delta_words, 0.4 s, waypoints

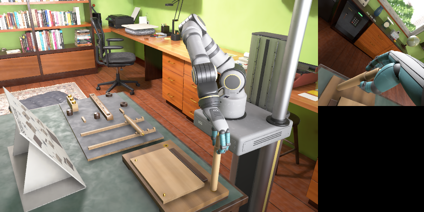R 172 427 645, -1 100 0, 26 1 -97, 27, tips 13 20 104, 20 59 105, 5 59 105. Base. Camera 620, 0 42 91, 100 0 0

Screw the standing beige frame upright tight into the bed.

R left 1 down 2 near 1 ccw 61 open 1t500500500i500500500m500500500 B500500500
